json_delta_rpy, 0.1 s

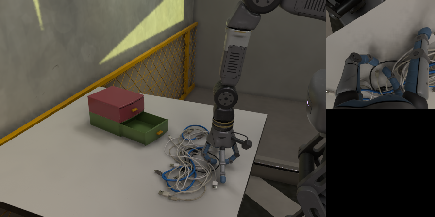R 342 86 6, 0 0 -100, 95 32 0, 16, tips 0 -15 111, 92 0 112, 0 14 111, -92 0 112. Camera 197 925 579, 33 -84 -42, -93 -37 0

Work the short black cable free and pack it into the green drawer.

{"arm": {"position": {"x": 0.2, "y": 0.2, "z": -0.5}}}
